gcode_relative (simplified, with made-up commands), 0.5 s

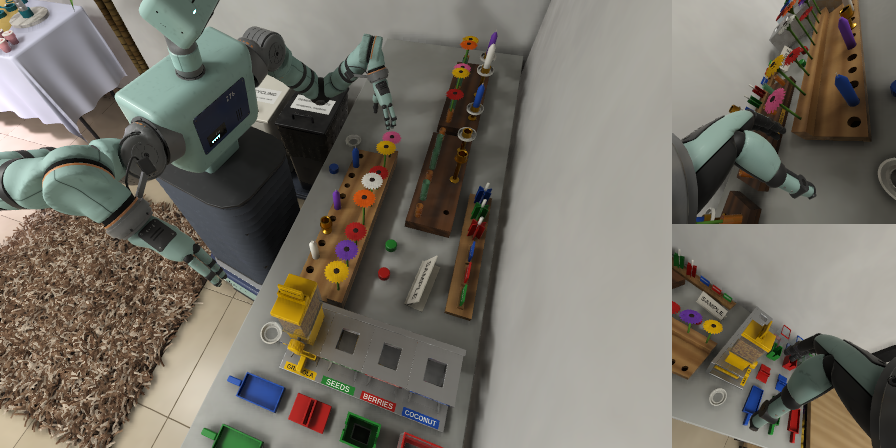R 429 -365 392, -2 5 -100, 100 -2 -2, 81, tips 13 -10 103, 18 89 104, 3 90 105. L 400 361 127, 1 1 -100, -85 53 -1, 75, tips 13 5 105, 18 -83 106, 3 -84 106. Base. Camera 793 -448 898, -34 43 -84, 85 53 -7

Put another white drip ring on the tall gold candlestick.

T1 G91 G1 X-0.4 Y-0.2 Z-0.1
T2 G91 G1 X-82.2 Y-23.8 Z-56.9 A-0.3 B0.0 C-13.9 S76.0
